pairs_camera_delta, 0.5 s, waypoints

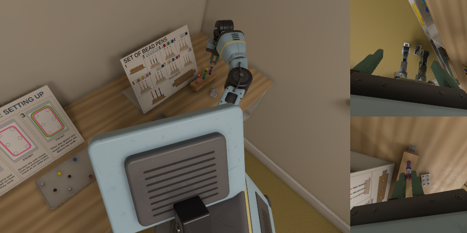R 208 -299 1203, -9 54 83, 96 28 -8, 13. L -183 427 538, -8 54 84, 5 -83 55, 110. Base. Camera 1741, 8 -55 -83

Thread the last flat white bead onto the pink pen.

R: position x=-1 y=+8 z=+12 grip=+11 | L: position x=+0 y=+0 z=+0
